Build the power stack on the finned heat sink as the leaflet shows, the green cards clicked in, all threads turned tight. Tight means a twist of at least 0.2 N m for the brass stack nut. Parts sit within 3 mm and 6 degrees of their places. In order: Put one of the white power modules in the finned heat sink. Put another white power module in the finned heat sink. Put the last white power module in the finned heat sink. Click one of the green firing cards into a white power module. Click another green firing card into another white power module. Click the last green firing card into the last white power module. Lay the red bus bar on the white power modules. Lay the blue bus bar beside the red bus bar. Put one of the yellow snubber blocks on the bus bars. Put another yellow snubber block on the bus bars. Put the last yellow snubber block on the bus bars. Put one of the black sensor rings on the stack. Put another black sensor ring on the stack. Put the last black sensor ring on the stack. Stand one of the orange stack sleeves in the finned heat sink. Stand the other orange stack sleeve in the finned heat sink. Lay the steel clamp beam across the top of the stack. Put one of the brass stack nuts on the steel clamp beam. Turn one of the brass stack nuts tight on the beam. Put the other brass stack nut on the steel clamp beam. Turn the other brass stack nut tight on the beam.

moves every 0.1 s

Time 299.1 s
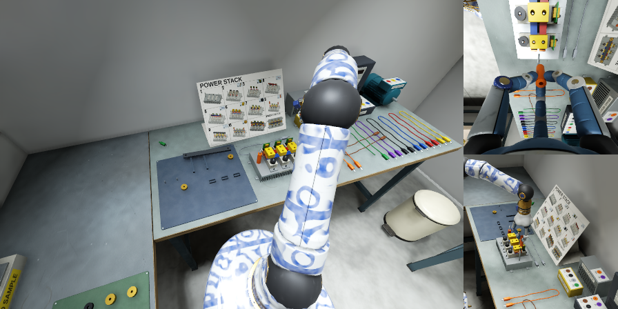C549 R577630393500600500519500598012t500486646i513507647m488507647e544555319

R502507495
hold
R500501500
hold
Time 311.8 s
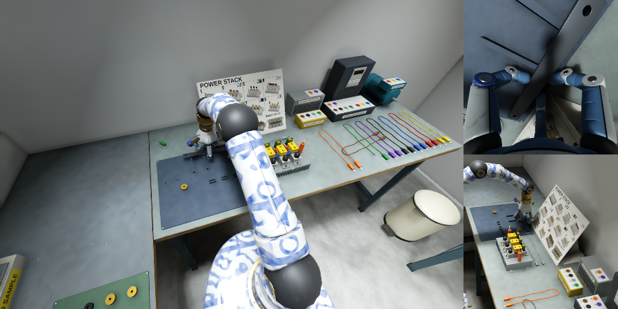C549 R472676399493600498470500595033t500473633i518511633m478513633e504576333

Rt500505498i496497497m505497498
Rt500512495i489493492m513492492
Rt500517491i483489486m520488486
Rt500517490i483487485m518489487
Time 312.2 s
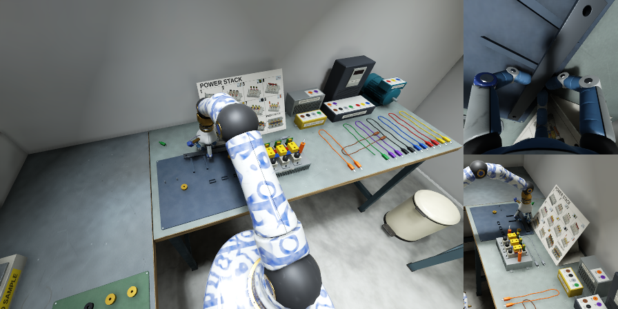C549 R472676399493600498470500595020t500475632i509511629m489511628e504576333

Rt500519489i487486488m512488490
R500498500t500520488i493485491m506488494
R500494500t500519489i494485493m504487496
R500489500t500519488i495484492
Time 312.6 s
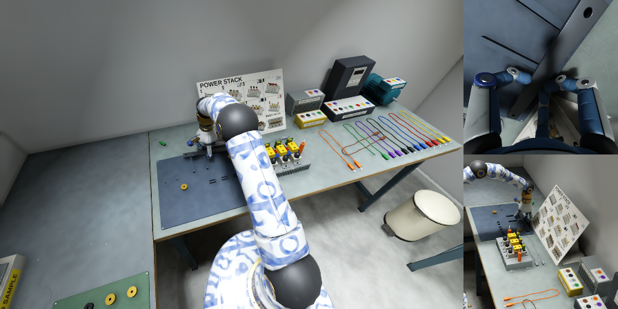C549 R472675399494600498470500595017t500476633i506511629m492511628e504576332

R500485499t500519487m503486494
R504479499500500499500
R511471498t500519486i496483490
R523467496
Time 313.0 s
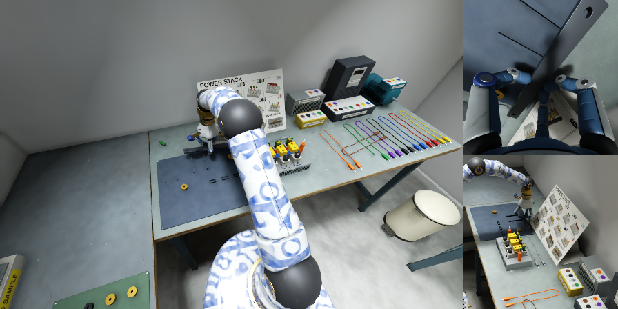C549 R475665398494600498470500595017t500476633i506511630m492511629e505572330

R535468494i497483491m501486494
R544472493500499499500
R548475492t500520486i498482492e519477485
R549477491500499498500i499482492m500485495
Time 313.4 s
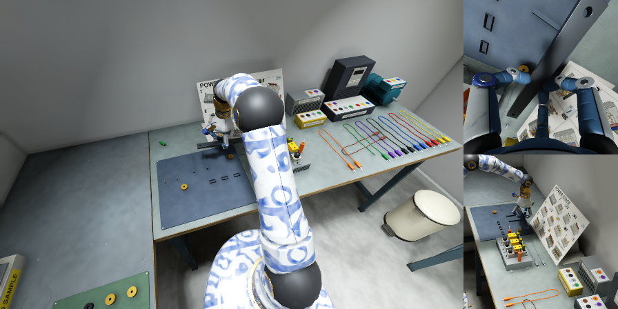C549 R493655395495600499469500595017t500475633i506510630m492510629e513561324

R550478491
R550478491500500498500
R551478492499500498500t500521485i500482493m498485496
R550479492500499498500
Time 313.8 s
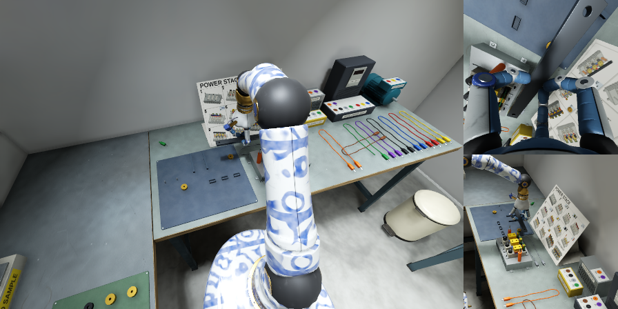C549 R514646392497600499469500595017t500475633i506510630m492510629e522553318

R549479492500499498500
R549478491t500521484i501482493m497484495
R550478492500500498500
R551480492
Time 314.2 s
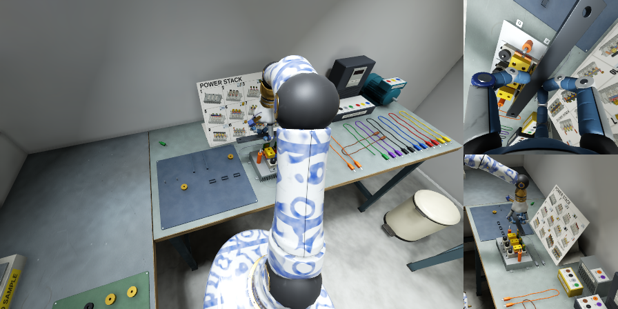C549 R534638389499600499468500595017t500474634i507509630m491509629e529549312

R551483491
R545492492500499499500
R535506494
R522516497
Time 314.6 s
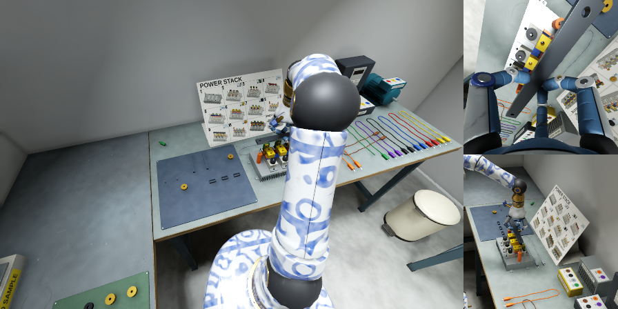C549 R551637386499600499467500594017t500474634i507509630m490509629e535547310

R510519499
R502514500
R499506500500500499500
R499500499t500522483i501483494m498486496
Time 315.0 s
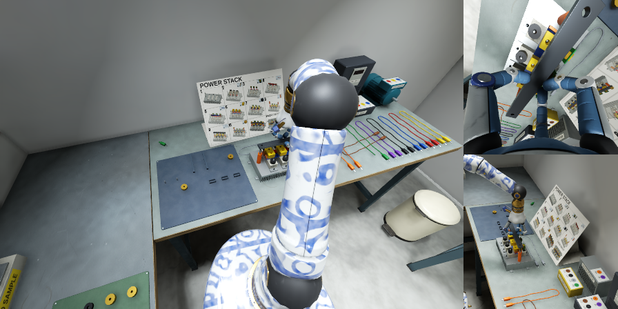C549 R553642386500600499467501594017t500474634i507509630m490509629e536549312

hold
hold
hold
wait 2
R499502501503500501500
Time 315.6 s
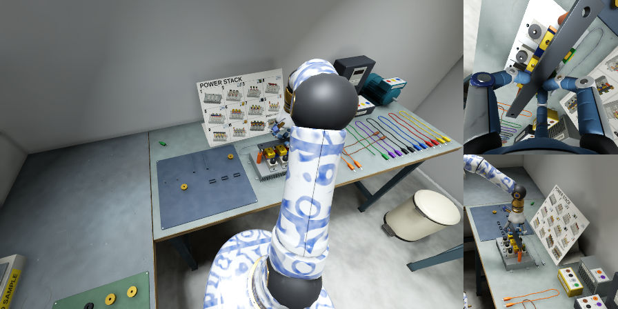C549 R553642386500600499467501594017t500474633i507509630m490509629e536549312

R499505502506499502500t500523482
R499503501505499501500
hold
R500499499501500500500
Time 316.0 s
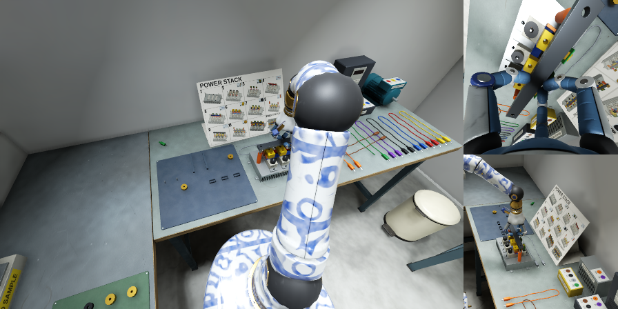C549 R552644387499600505466495594017t500474633i507509630m490509630e537548311

hold
hold
R500498500
hold
R500498500
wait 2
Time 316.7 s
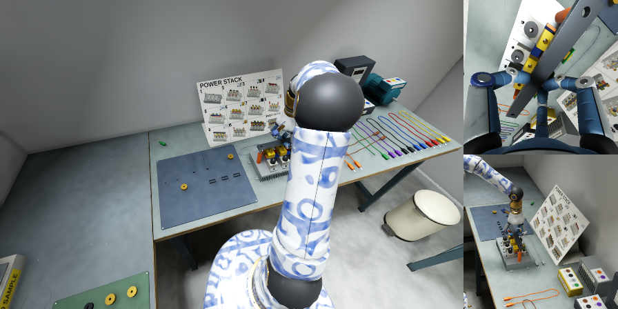C549 R552644387499600506466494594017t500474633i507509630m490509630e537547310

hold
R500499499501500501500
R500501499
R500502499
R500503500
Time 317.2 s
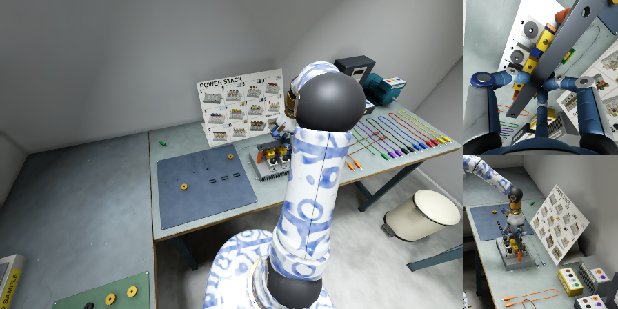C549 R552645387498600507466493594017t500474633i507509630m490509630e537547310

R500503500
R500502500
hold
hold
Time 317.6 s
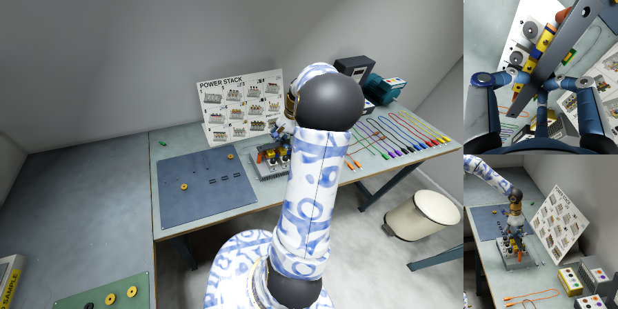C549 R552646387498600507466493594017t500474633i507509630m490509630e537548311

hold
hold
R500506499
R500512499
R500514500
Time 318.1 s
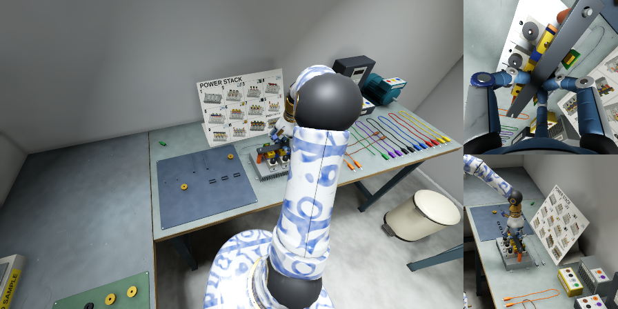C549 R552650386498600507466493594017t500474633i507509630m490509630e537548311

R500510500
R500505499
R500501499
hold
hold
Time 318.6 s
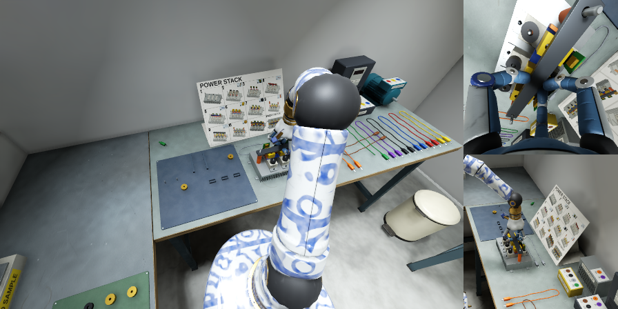C549 R552652386498600507466493594017t500474633i507509630m490509630e537549313

hold
R500500500t500513492i500492497m500494498
Rt500500501i499500500m501500500
R500499499499500499500t500499501i501500500m499500500
R500499499498501499500t500499502i502501500m498501500
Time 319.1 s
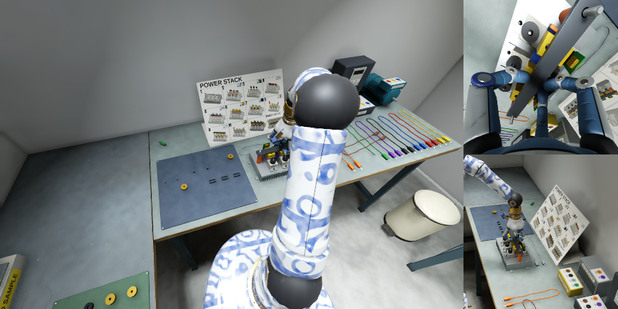C549 R552652386498600506467494594019t500472635i507510631m490510630e537549313

R500500499496501499500t500499502
R501500498496501499500
R501500499496501498500t500500501i501500500m499500500
R500500498i501500500
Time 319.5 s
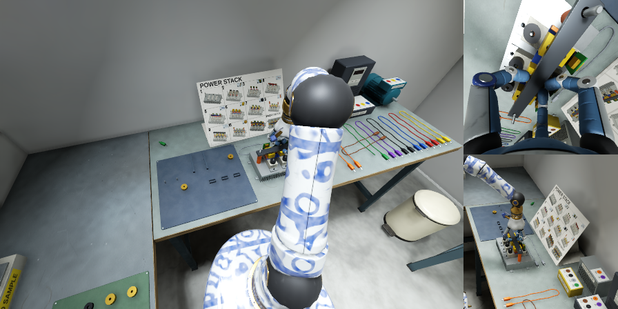C549 R553652386500600501468499595022t500472636i508511630m489511630e536550315

R500500499498500499500t500501499m499499500
R500499499498500500500t500502498i501499500
R501493499
R500486499t500502497
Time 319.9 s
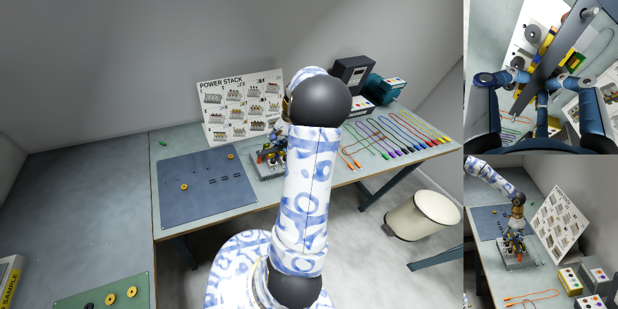C549 R553651386501600499468501595022t500474635i509511631m488511630e536551315

R497476499
R492471501t500498498i507501501m493502501
R486478501i512504502m490503502
R483491501t500498500i512504502
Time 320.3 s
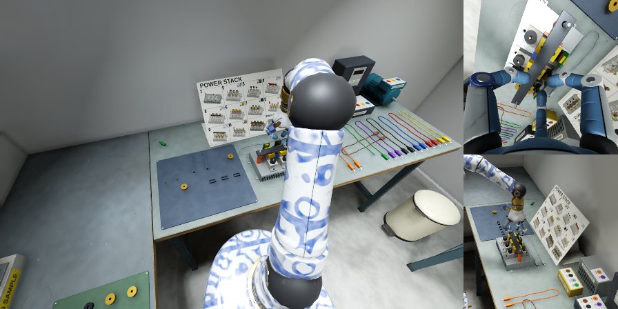C549 R549641386501600499468501595031t500473632i517512632m481512631e535548312

R487498502t500501500m494502501
Rt500501500i504501500m497501501
Ri502500500
Rt500499500
Rt500499501m499500501
Rt500493506i506503506m494503506
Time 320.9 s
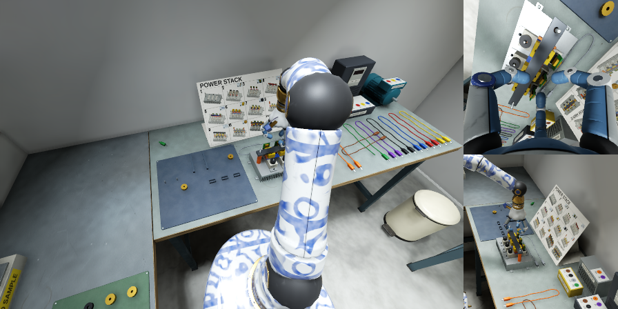C549 R546641386501600499468501595038t500473632i523514633m477513633e534548312

Rt500479513i521512514m479512514
Rt500460515i533518515m468519515
Rt500458508i537521508m463521508
Rt500468501i528516501m471517501
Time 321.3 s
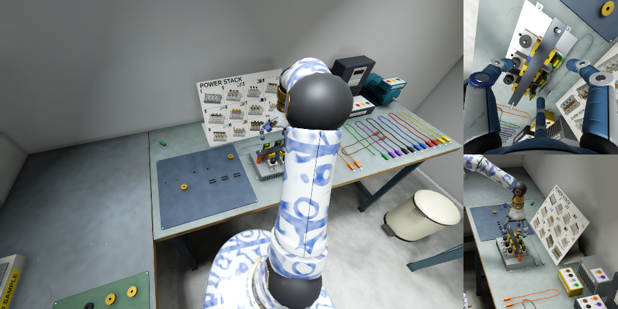C549 R546641386501600499468501595109t500436649i554531649m446531649e534548312

Rt500482498i517510498m482510498
hold
Rm498501499
R500499500t500505500i498499500m502499500
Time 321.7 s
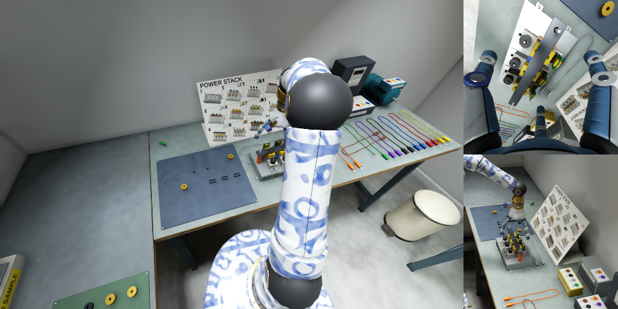C549 R546641386501600499468501595142t500418647i570541647m429541647e534548312

R500492500500499500500t500514500i492496500m507496500
R500485499500497500500i490494500m510494500
R500480499500496500500t500510499i491495499m509495499
R500479499500496500500t500506499i491495499m509495499
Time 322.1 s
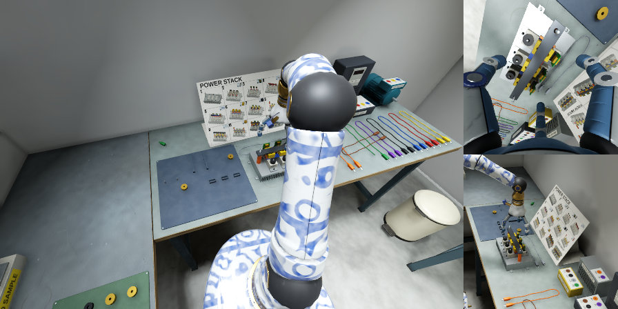C549 R546635386501600499464501593120t500433647i559534647m440534647e534547310

R500479501500496500500t500504500i491494500m509495500
R499480500500495500500t500504500i490494500m510494500
R494483501500494500500t500505500i489494500m511494500
R488487501500494500500t500507500i490494500m510494500
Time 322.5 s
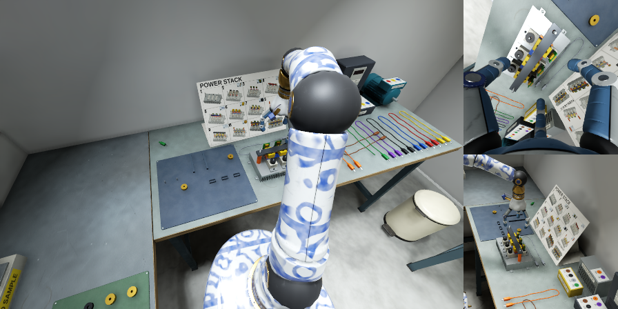C549 R545627386501600499457501590098t500439646i547527647m452528647e534546308

R483494502500494500500t500508500i489494500m510494500
R481500502500494500500t500508500i489494500m510494500
R480505502500493500500t500508500i490494500m510494500
R480507502500493500500t500508500i490494500m510494500
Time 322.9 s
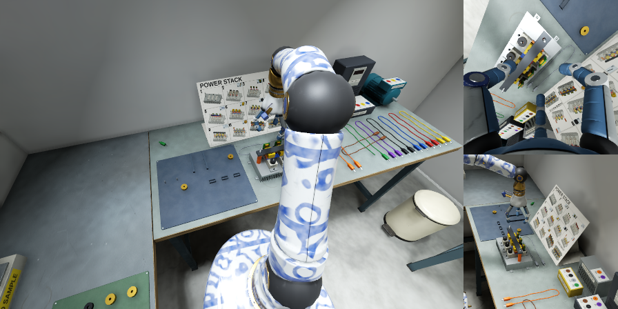C549 R538627387501600499450501587076t500448647i536521647m462522647e532546308

R480508503500493500500t500509500i490494500m511494500
R481509503500493500500t500512500i489494500m511494500
R482510502500493500500t500512500i491495500m510494500
R482510502500493500500t500512500i495497500m505497500
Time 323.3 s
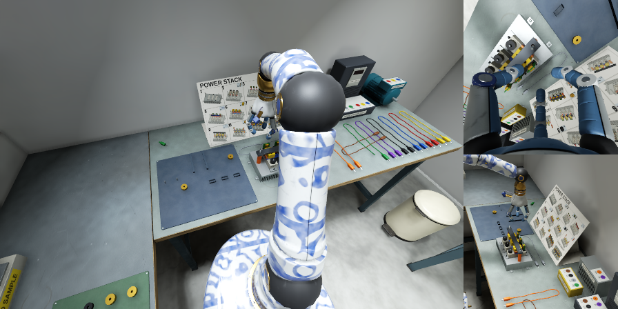C549 R529631388501600499441501580046t500463647i524514647m475514647e530547309

R482510502500492500500t500512500i497498500m504498500
R482510502500492501500t500503500
R482510502500492501500t500509497i486492494m515492494
R482510502500492500500t500502500i499500500m501500500
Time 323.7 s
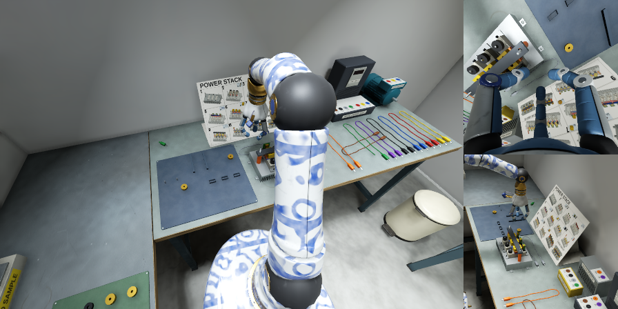C549 R521636389501600499432501573027t500473645i516509644m484510645e528548311

R481510502500492500500t500505499i495497498m505497498
R481510502500493500500t500513495i487493493m513492493
R482510502501493500500t500501501i505503502m495502502
R482510502501492500500t500498502m492504503
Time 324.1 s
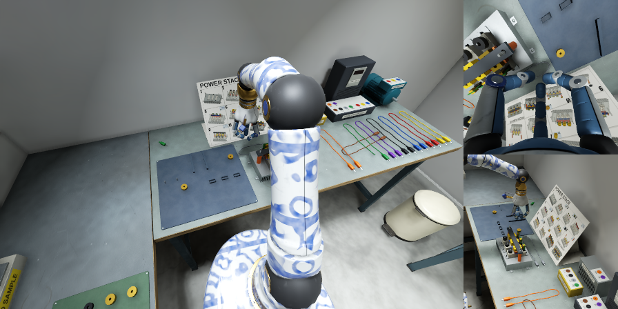C549 R514640390501600500424501565018t500479644i513508644m487508644e525550314

R482510502500492501500
R483511502500493501500
R484513503500493500500i502501500
R484513502500493500500
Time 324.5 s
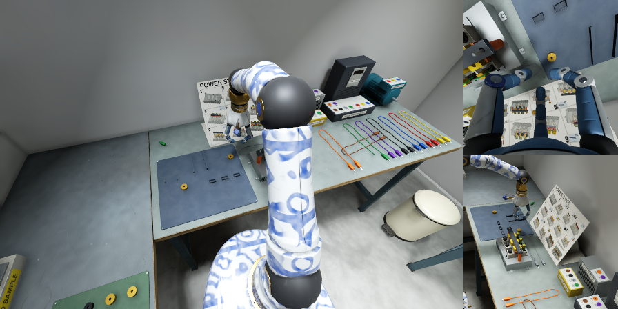C549 R507645391501600500417501556034t500475647i522513647m479512646e523552316

R484513502500493500500
R485514502500494500500
R487516502501494500500
R490518501501494500500
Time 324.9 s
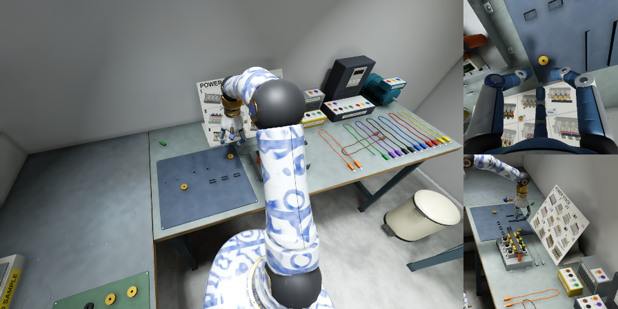C549 R501652391501600500413501549034t500475647i522513647m478512647e521555319

R494519500500494501500
R497520500500495501500
R499521500500496500500
R500520500500496500500
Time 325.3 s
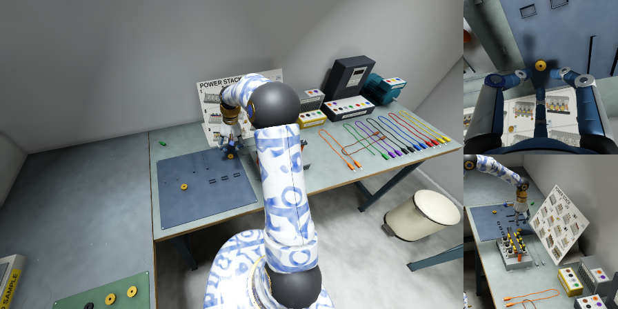C549 R499660391501600500409501542034t500475647i522513647m478512647e520558322

R500520500500496500500
R501517500500497500500
R501510500
hold
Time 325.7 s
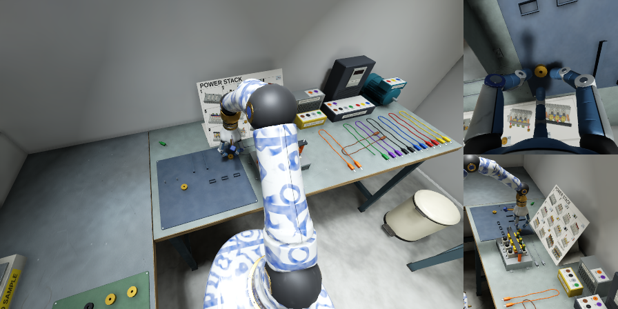C549 R500666391501600499408501539034t500475647i522513647m478512647e520560325

R500500500
hold
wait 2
R500505499
R500510498501500500500
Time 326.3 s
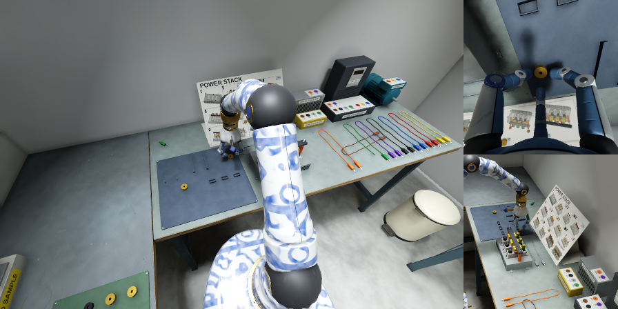C549 R499667391500600500408501539034t500475647i522513647m478512647e519560325

R500513498
R500514499
R501512500
R501509500
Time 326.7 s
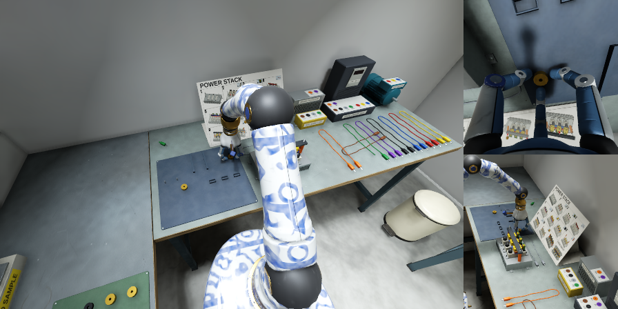C549 R500672391501600500408500539034t500475647i522513647m478512647e519562327

R500504500
R500502500
hold
hold
hold
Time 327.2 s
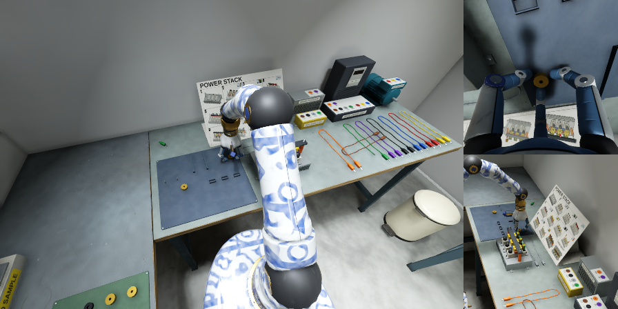C549 R500674391501600500408500539034t500475647i522513647m478512647e519563327

Rt500505500i496497500m504498500
hold
Rt500505500i496497500m504498500
Rt500505500i496498500m504498500
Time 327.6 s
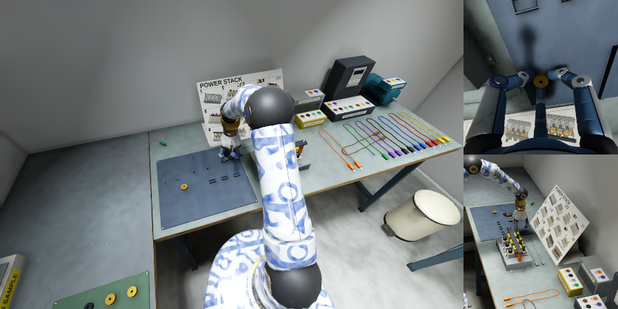C549 R500674391501600500408500539025t500480647i518510647m482510647e519563327

Rt500505500i496498500m504498500
Rt500503500i495498500m504497500
Rt500502499i496498498m504498498
Rt500506496i491495495m509495495
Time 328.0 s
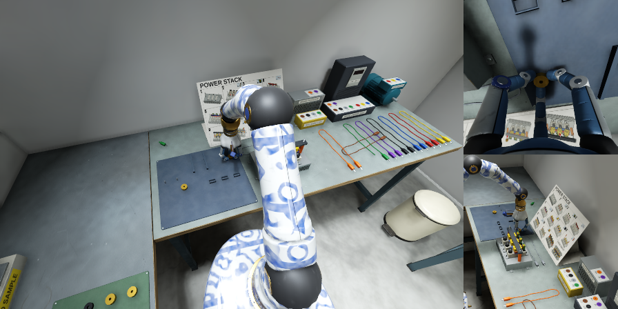C549 R500673391501600500408500539021t500482647i516510647m483509647e519563327

Rt500511494i487492492m514492492
hold
hold
hold
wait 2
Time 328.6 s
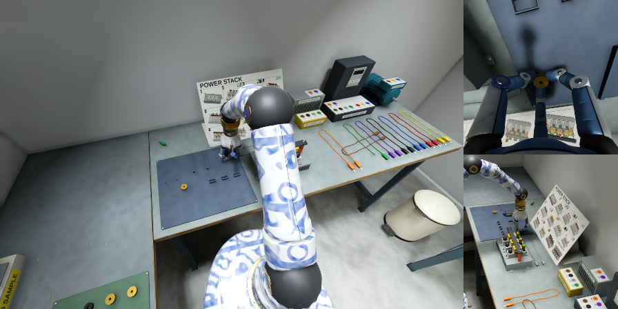C549 R500674391501600500408500539019t500483646i516509646m484509646e519563327

R500492500500499501500
R501484499500498501500
R506474497500493500500
R511468494500487500500
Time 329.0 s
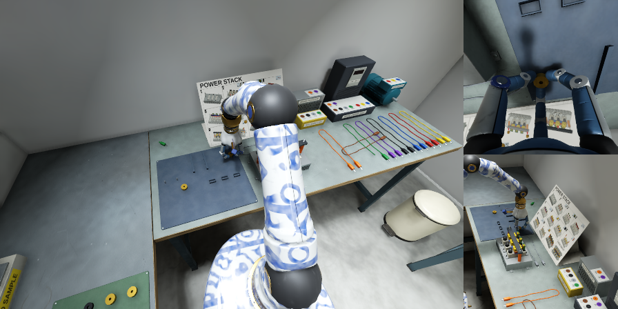C549 R501668390500600500406500535019t500483646i516509646m484509646e521560325

R519461490500479500500
R526458487499473499500
R531458485499469499500
R532460485499468499500
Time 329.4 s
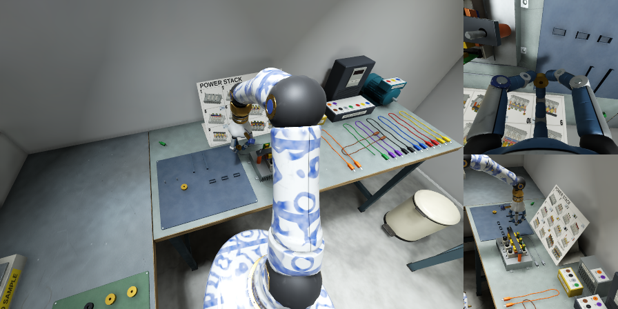C549 R510651386500600500400500500019t500483646i516509646m484509646e529551315

R534461484499468500500
R534462484499470500500
R533470484499475499500
R530481485499481499500
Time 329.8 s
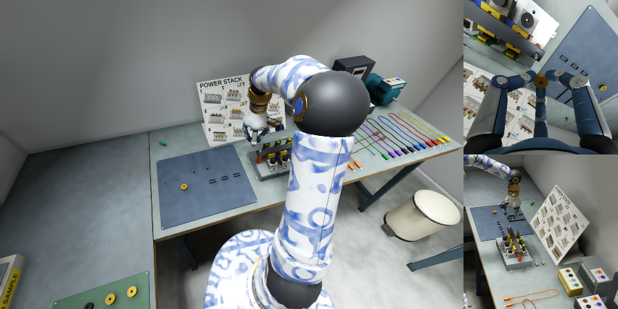C549 R524636379501600500409500459019t500483646i516509646m484509646e535544304

R520498490499488500500
R509509496500494500500
R502510500
R500504500500499499500
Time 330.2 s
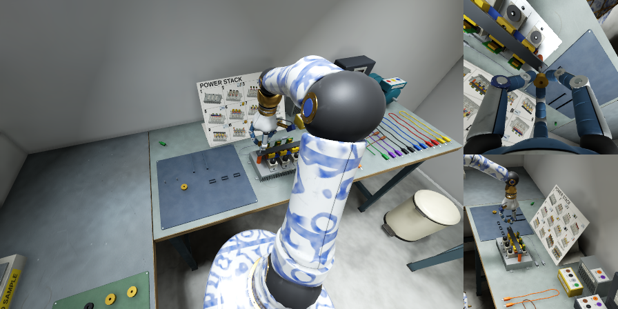C549 R530637377501600499414500449019t500483646i516509646m484509646e537543302

hold
Ri488494494m514492492
hold
hold
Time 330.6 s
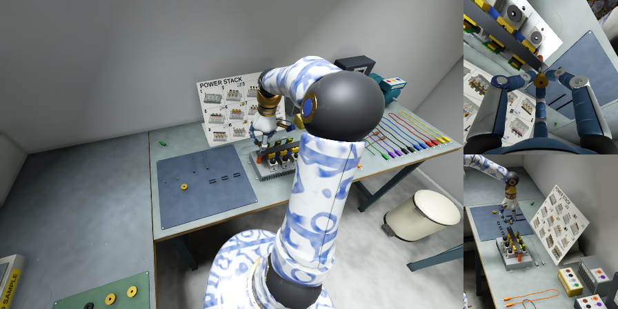C549 R530638377501600499414501448019t500483646i516509646m484509646e537543302

hold
R501506501501500502500
R502511501502500503500
R503509501
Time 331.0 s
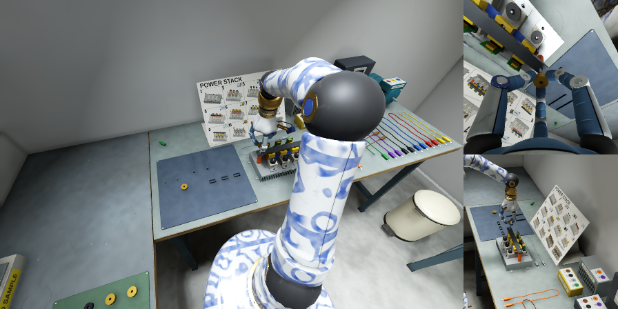C549 R530640377499600501414499448019t500483646i516509646m484509646e538543302

R501503500500500501500
hold
hold
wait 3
R500501499
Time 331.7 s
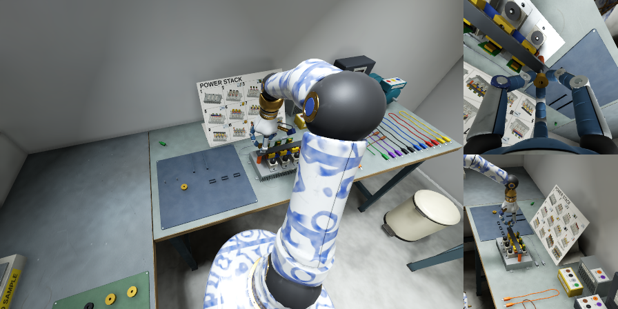C549 R530641377498600501414499448019t500483646i516509646m484509646e538543303

R500502499
R500503500
R500504500
R500505500
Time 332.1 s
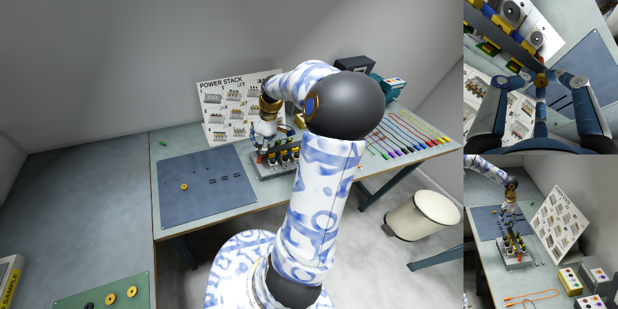C549 R530642377498600501414499448019t500483646i516509646m484509646e538544303

R500504500
R500503500
hold
hold
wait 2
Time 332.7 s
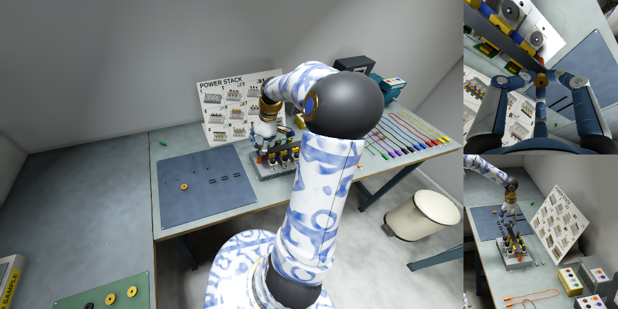C549 R530643377498600501414499448019t500483646i516509646m484509646e538544304

R500503500
R500506500
R500507500
R500506500
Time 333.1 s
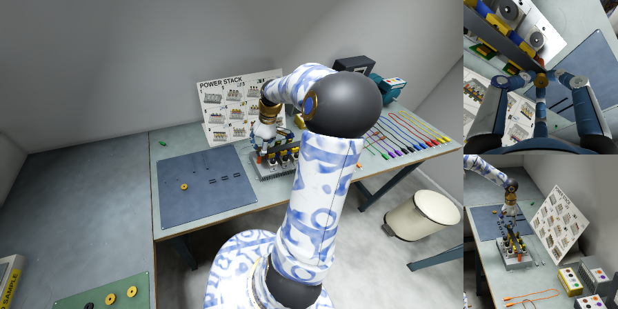C549 R530646377498600501414499448019t500483646i516509646m484509646e538544305

hold
hold
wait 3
R500501500499510499500
R500501500498522498500
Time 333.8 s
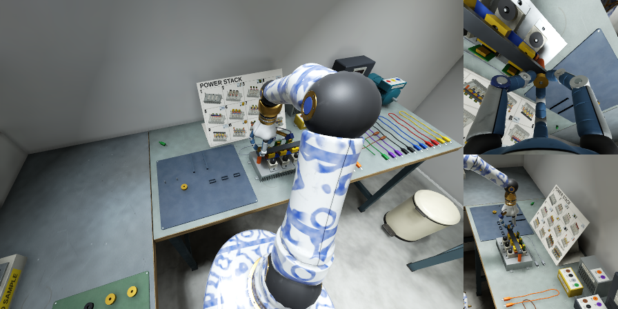C549 R530646377499600500412499452019t500483646i516509646m484509646e538545305

R499501500498538498500
R500501500499551499500
R500501500500558499500
R500501500500559500500
